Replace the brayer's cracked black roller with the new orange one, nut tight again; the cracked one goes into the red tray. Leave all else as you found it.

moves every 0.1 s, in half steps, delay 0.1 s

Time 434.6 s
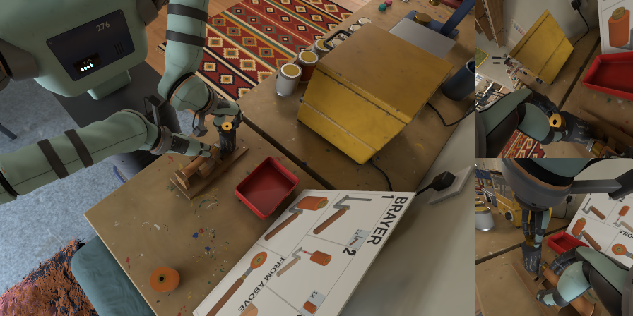C562 R478637331514584552592509461040t513513604i518565605m504565605e392583275 L498632342500600500412500453023t513478604i518444605m503441605e483536382

Lt499506500i500495500m500497500
hold
Lt500502500
hold
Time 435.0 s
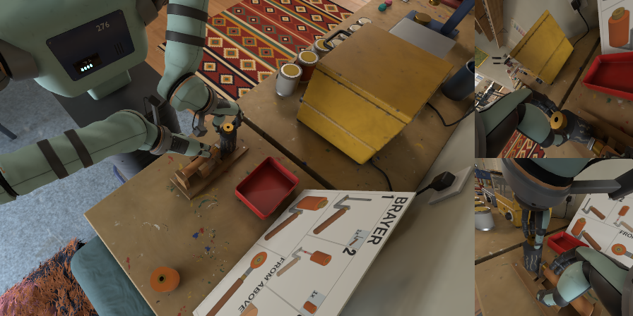C562 R478637331514584552592509461040t513513604i518565605m504565605e391583275 L498632342500600500412500453034t513484604i518438605m503438605e483536382

L499502503500502500500
L499502503500510500500
L498500501500530500500
L498500501500566500500
L498502504500596500500
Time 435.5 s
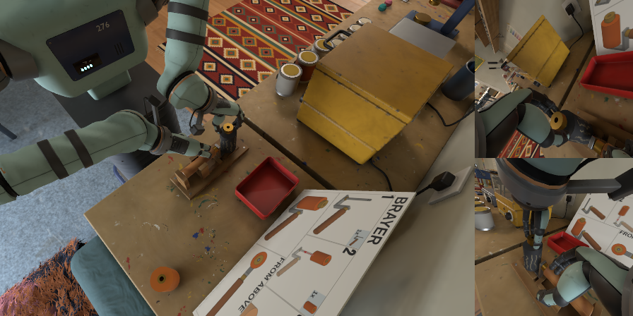C562 R478637331514584552592509461040t513513604i518565605m504565605e392583275 L499632342500600500407500463034t513484604i518438605m503438605e484535384

L499502506498608501500
L498502504498610501500e599530593
L498502504498608501500e608552607
L499502503498608501500
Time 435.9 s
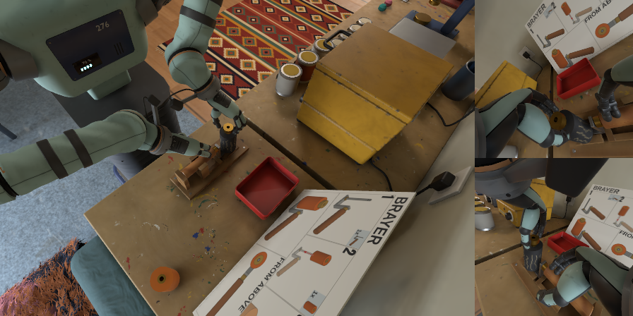C562 R478637331514584552592509461040t513513604i518565605m504565605e391583275 L498632342500600501408499539034t513484604i518438605m503438605e499537399

L499502503498610501500
L498502504498602501500
L498502504498582501500
L499502503498566501500e499494524
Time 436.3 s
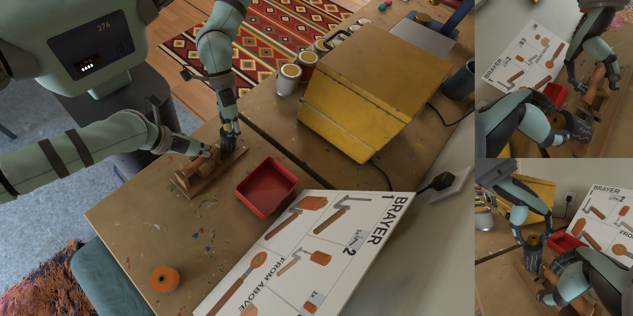C562 R479637331514584552591509461040t513513604i518565605m504565605e391583275 L498632342500600501464499593034t513484604i518438605m503438605e514547421

L498502501499560503500e491484504
L499502498500556500500e503504505
L501502497499554498500e530550521
L498502501498556501500
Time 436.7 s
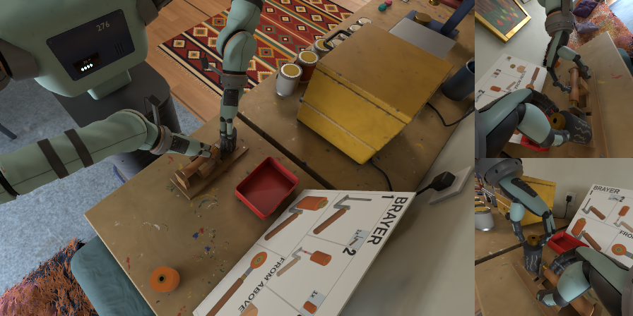C562 R478637331514584552592509461040t513513604i518565605m504565605e392583275 L498632342500600501511499599034t513484604i518438605m503438605e514547424

L499502506499558503500e540586524
L501502504500574500500
L499502503500594500500
L496502501501606502500
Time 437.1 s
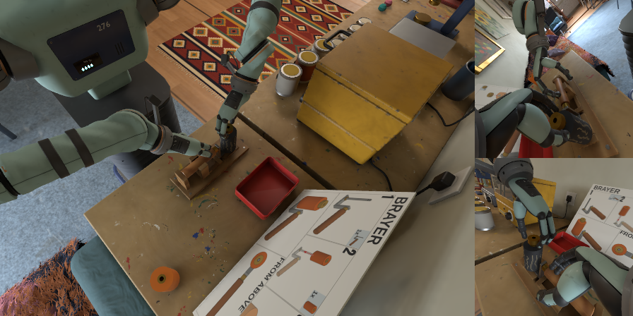C562 R479637331514585552591509461040t513513604i518565605m504565605e391583275 L499632343501600501556499583034t513484604i518438605m503438605e522564428

L494502499501608502500e509568430
L497502499498584501500
L498502501500546500500
L498502504502518499500
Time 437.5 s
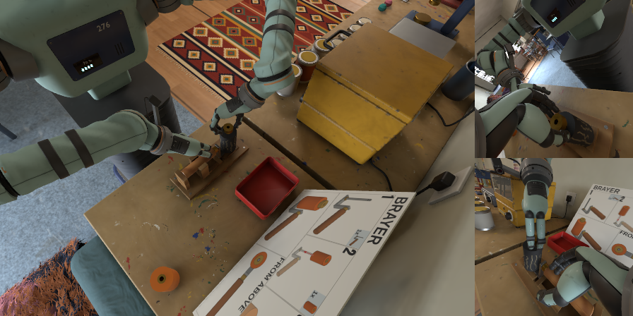C562 R479637331514584552591509461040t513513604i518565605m504565605e392583275 L498632342499600500595501530034t513484604i518438605m503438605e524577417

hold
hold
Lt500499500m500501500
Lt500495500i500504500m500504500
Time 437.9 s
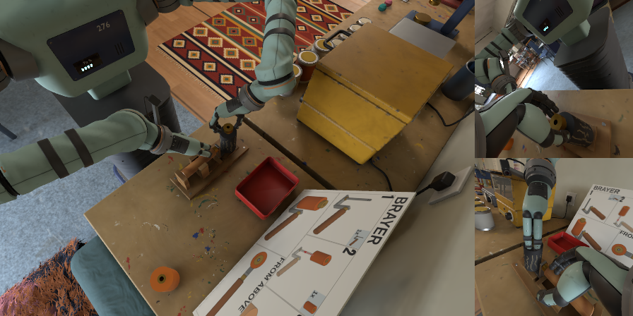C562 R479637331514585552592509461040t513513604i518565605m504565605e391583275 L498632343499600500599501517034t513484604i518438605m503438605e524578415

Lt500495500m500504500
Lt500495500m500504500
Lt500496500i500503500m500505500
Lt500501500i500503500
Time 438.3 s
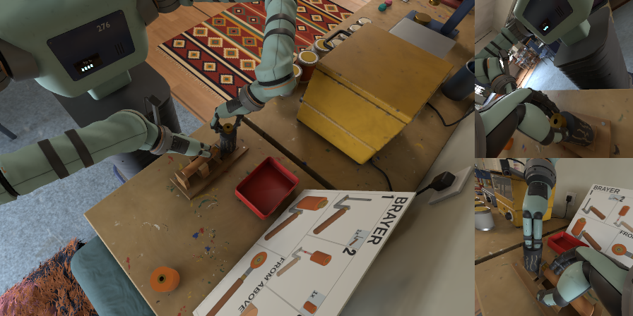C562 R479637331514584552592509461040t513513604i518565605m504565605e391583275 L499632343500600500599500517025t513480605i518442605m503442605e524578415

Li500503500
Lt500499500i500499501m500501500
Lt500492499i500501500m500502500
Lt501487498i500505499m500503499
Lt501486496i500507498m500505498
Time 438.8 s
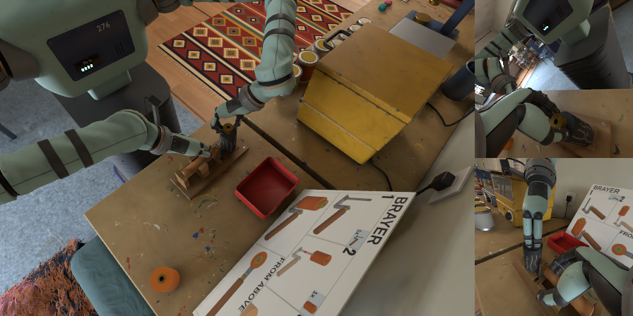C562 R479637331514584552592509461040t513513604i518565605m504565605e392583275 L498632343500600500599500517024t513480605i518443605m503444605e524578415

L496502501500496500500
L496500501500486500500t501487497i499508498m501507498
L498500501500458500500t500491498i499506499m501505499
L498502501499422498500
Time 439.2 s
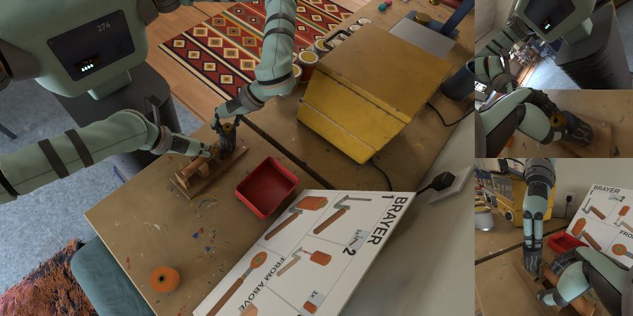C562 R479637331514584552592509461040t513513604i518565605m504565605e392583275 L498632343500600500598500521020t513477604i518444605m503445605e524578416

L497502502499402498500t501489497m500505498
L497500502500398500500t501487497i500507498m500506498
L498502501500404500500t502486497e486442533
L500502500499410498500
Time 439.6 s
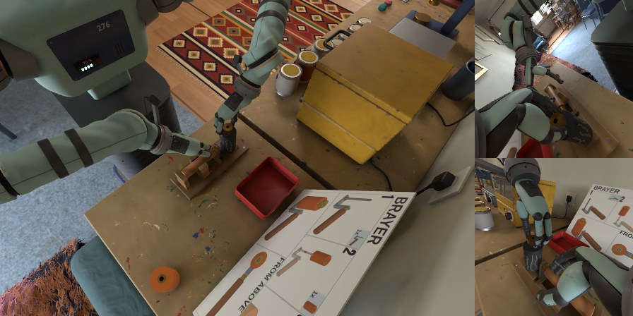C562 R478637331514584552592509461040t513513604i518565605m504565605e391583275 L498632343500600501563499578021t512478604i518444605m503445605e524572429

L498502501500414500500i499508498
L497502502498418501500
L497502502500418500500t502486496e490470480
L497502499499410498500
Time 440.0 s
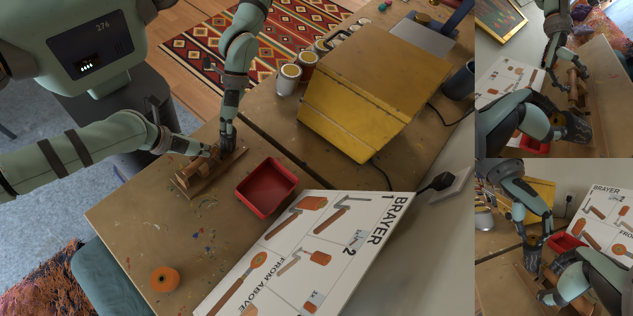C562 R478637331514584552592509461040t513513604i518565605m504565605e392583275 L498632342499600501503499600020t513477605i518444605m503445605e521560430

L499502498499402498500
L499502498499398498500
L499502498501398497500e460454402
L499502498501398497500
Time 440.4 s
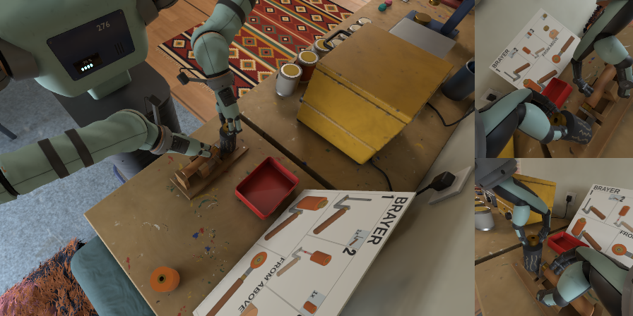C562 R479637331514584552592509461040t513513604i518565605m504565605e392583275 L498632342498600500436499577020t513477605i518444605m503445605e518555418

L498502501502396496500e430448395
L499502503503396498500
L499502503503400498500e414458413
L498502501501426497500e421464434
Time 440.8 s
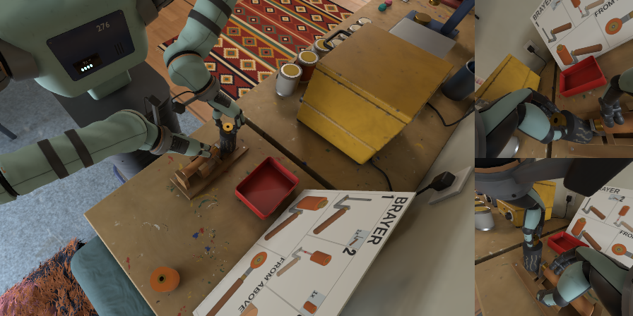C562 R478637331514584552592509461040t513513604i518565605m504565605e392583275 L498632342499600500400499510020t513477605i518444605m503445605e504545397

L498500501501460497500e444474462
L499498503502484499500
L499496503
L499492503t500491497i500506498m500505498
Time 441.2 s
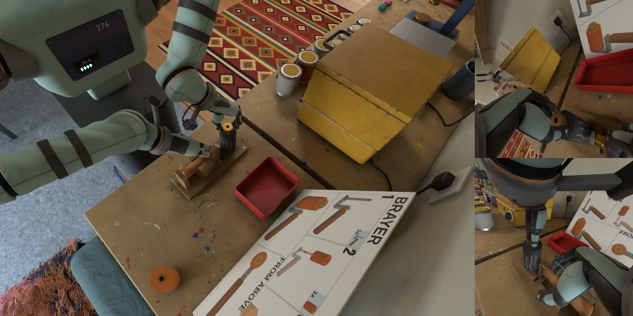C562 R478637331514584552592509461040t513513604i518565605m504565605e392583275 L498632342500600500403500474020t513477605i518444605m503445605e492539388

L501490502t500491498
L498492501
L498494501
L498496501
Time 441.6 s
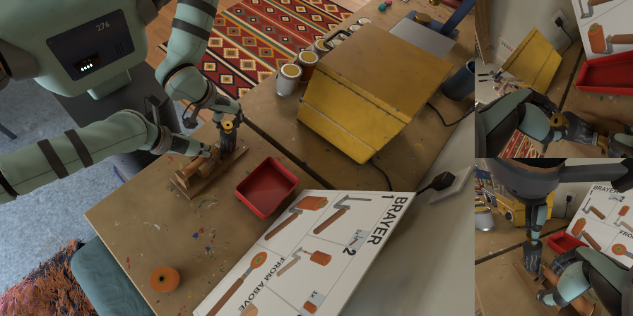C562 R478637331514584552592509461040t513513604i518565605m504565605e391583275 L499630342500600501404500473021t513478605i518444605m503445605e492538389

hold
hold
L502478506500504500500
R499498503t500497500i500503500m500503500 L505456511500512500500
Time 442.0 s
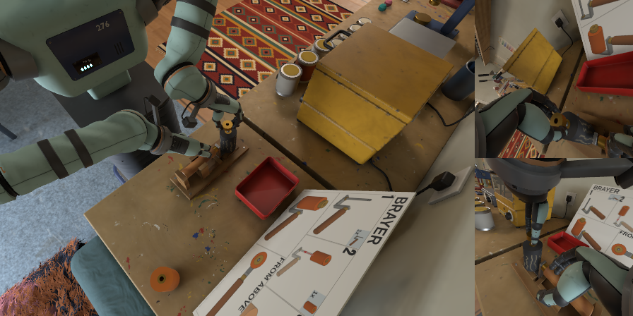C562 R478637331514584552592509461040t513513604i518565605m504565605e391583275 L498629342500600501404500473021t513478605i518444605m503445605e492537389

R499476503t500492500i500509500m500509500 L520462530500538500500
R501452504t500487500i500513500m500513500 L534480549500566500500t500488497
R512440511491498501500 L542494561498580501500t500487496i499506498m501505498
R524438518482496505500i500506500m500506500 L545500566498588501500t501485496i499507498
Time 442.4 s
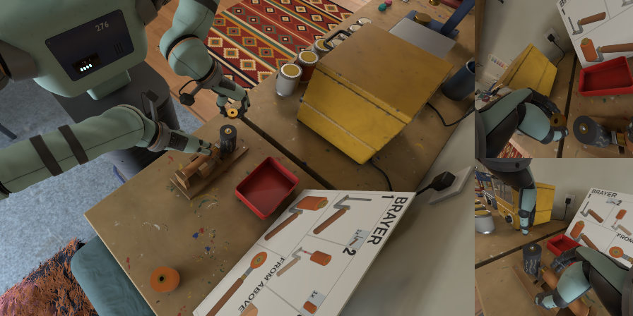C562 R478631331514584552591509461055t513506605i518573606m504573605e391579276 L503622347500600501400500502020t513478605i518444605m503445605e499534405

R540452529468494509500 L545502566500590500500t501486496
R554468539457492511500 L545502566500590500500
R558480541453492509500 L544500564500588500500m500506498
R556488538453492509500 L541500564500586500500
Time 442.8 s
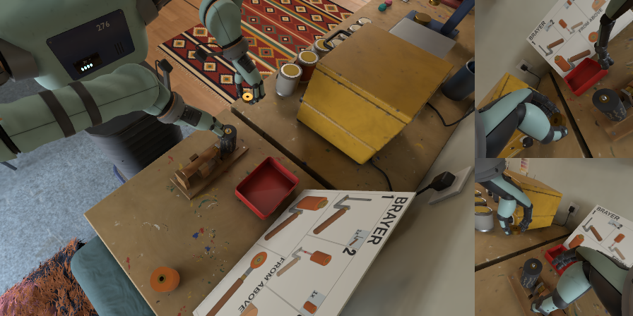C562 R487621335507595532593506463067t513499604i518579606m504579605e404565285 L512622361499600501424499565020t513477604i518444605m503445605e514549443

R544496531459494507500 L541498559500584500500
R533506521470496505500 L539498553498580501500
R519514511482498502500 L532498541498566501500
R504520502 L523498528498548501500
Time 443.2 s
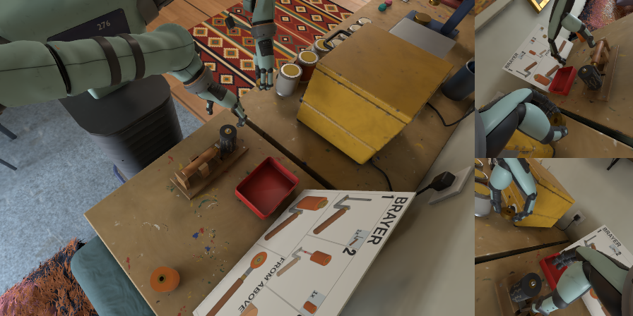C562 R497620342500600505594501467067t513499604i518579606m504579605e419556302 L521621374500600501470499596020t513477604i518444605m503445605e509563469

R496518498 L510498512500526500500
R496512498 L499498503
R496506501 Lt500488497
R497504502 Lt500491498i500505499m501505499
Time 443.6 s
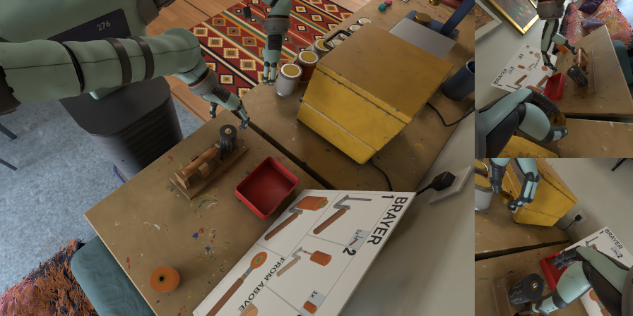C562 R499623342500600500594500467067t513499604i518579606m504579605e421557304 L525621379500600500500500600020t513477604i518444605m503445605e508565472

hold
Lm501505498
hold
hold
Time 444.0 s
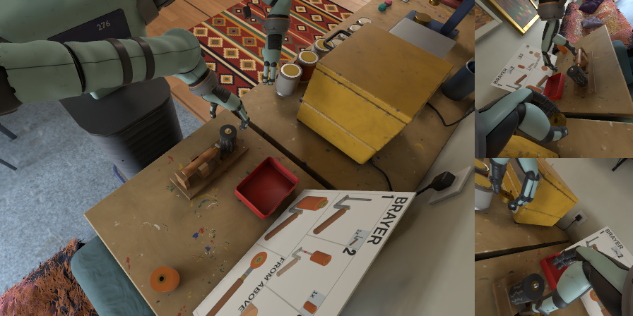C562 R499624342500600500594500467067t513499604i518579606m504579605e421557304 L525621379500600500500500600021t513478605i518444605m503445606e508565472

hold
R496500498
hold
hold
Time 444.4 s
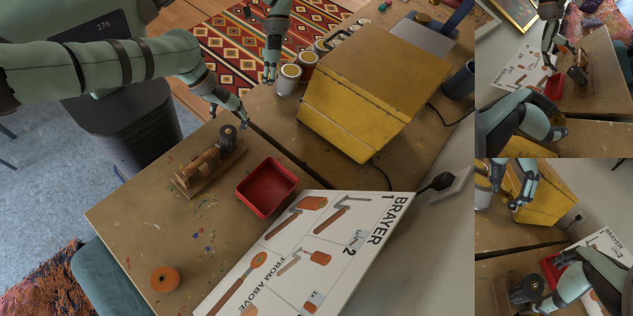C562 R499623342500600500594500467067t513499604i518579606m504579605e421557304 L525621379500600500500500600021t513478605i518444605m504445605e508565472

R496526501
R496550501
R498558501
R497558499
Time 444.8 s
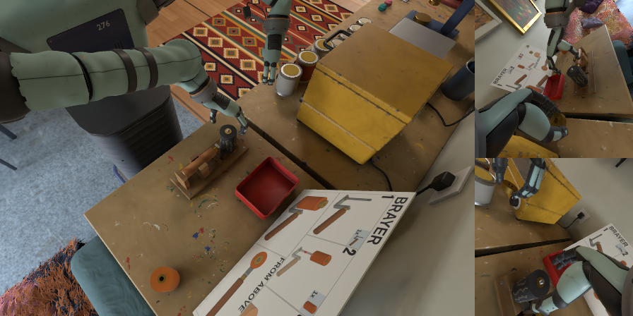C562 R498630342500600500594500467067t513499604i518579606m504579605e423560303 L525621379500600500500500600021t513478605i518444605m504445605e508565471

R497552499
R496544501
R497526502
hold
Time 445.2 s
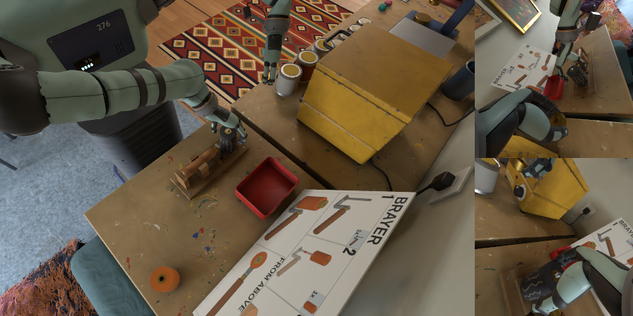C562 R498641342500600500594500467067t513499604i518579606m504579605e425567303 L525621379500600500500500600021t513478605i518444605m504445605e508565472

hold
Rt500503500i500498500m500497500
Rt500506500i500496500m500495500
Rm500495500
Rt500505500i500496500m500495500
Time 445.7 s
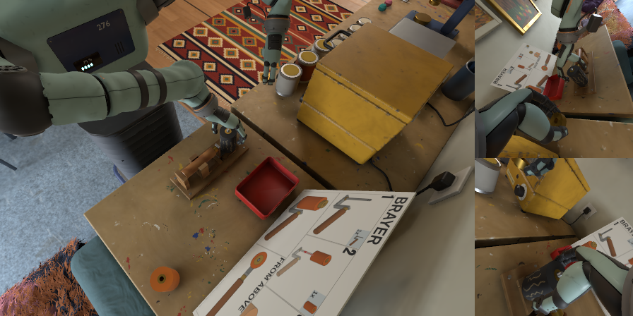C562 R498641342500600500594500467060t513503604i518576606m504576605e426567304 L525621379500600500500500600021t513478605i518444605m504445605e508565472

Rt500505500i500496500m500495500
Rt500505500i500496500m500495500
Rt499505500i500496500m500495500
Rt499505500i500496500m500495500
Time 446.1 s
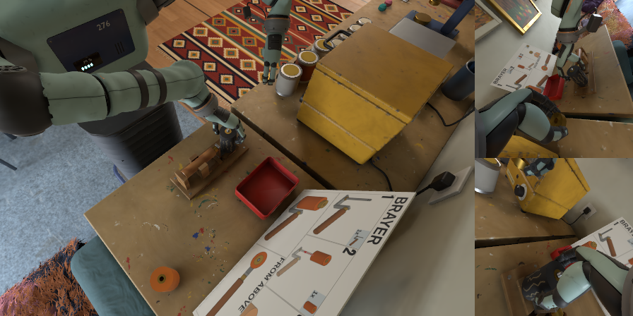C562 R499641342500600500594500467050t513509604i518572606m504570605e426567304 L525621379500600500500500600021t513478605i518444605m504445605e508565471

Rt500504500i500496500m500495500
Rt500499500i500496500m499500500
Ri500495500
Rt500501500i500499500m500499500
Rt501509499i500497499m501497499
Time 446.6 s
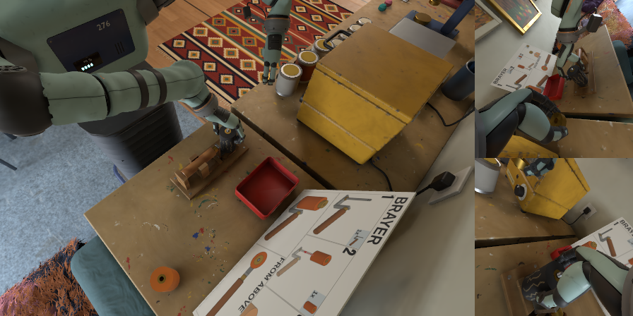C562 R499641342500600500594500467045t513509604i518567606m503567605e426567304 L525621379500600500500500600021t513478605i518444605m504445605e508565472

Rt501516498i500493499m501495499
R497498499t501518498i500490499m500494499
R497478499t501516498
R497452499t501516497i499488498m500492498
